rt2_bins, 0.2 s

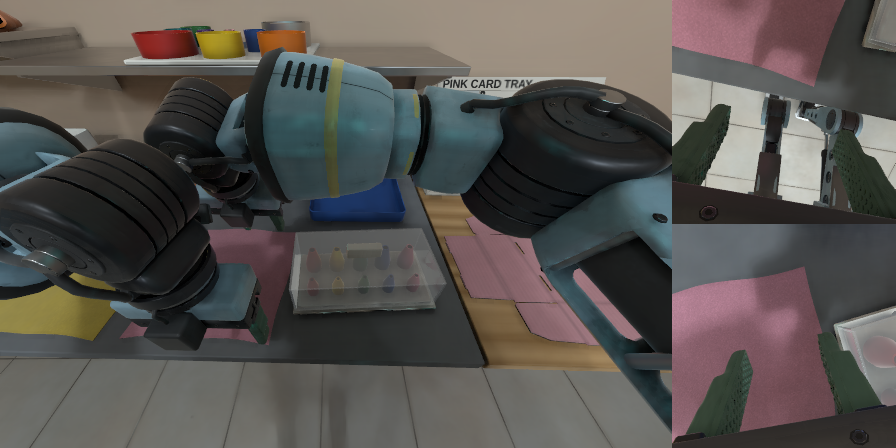R 505 141 110, 35 0 -94, -1 -100 -1, 50. L 321 142 92, 0 -1 -100, 0 -100 1, 76. Base. Head 2 44. Camera 214 -1 394, 72 2 -70, 3 -100 0

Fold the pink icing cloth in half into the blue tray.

0 128 128 128 128 128 128 140 128 128 128 128 128 128 78 138 146 128 128 128
